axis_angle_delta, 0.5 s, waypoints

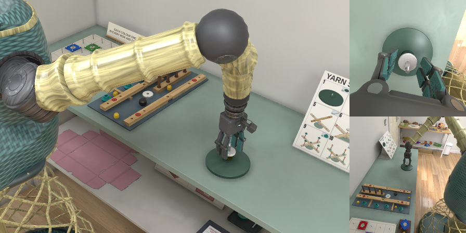R 650 -385 73, -1 0 -100, -100 0 1, 59. Base. Camera -237 -1224 1109, 49 63 -60, 80 -60 2

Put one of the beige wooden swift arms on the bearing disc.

position: 0.1 2.4 5.1; rotation: -0.02 -0.08 -1.00 5.7
base: 0.0 0.0 0.0
